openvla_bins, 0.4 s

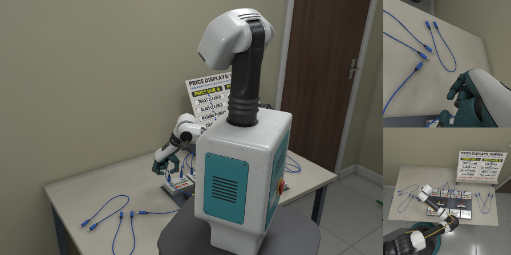R -94 183 1430, 13 87 48, -99 15 0, 9, tips 18 29 107, 18 64 108, 7 43 74, -10 40 66, -21 39 60. Base. Camera 899, 2 -91 -42

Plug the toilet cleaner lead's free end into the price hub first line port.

128 127 124 129 115 121 25 128 128 128 128 128 128 128 128 128 128 128 128 128 128 128 128 128 128
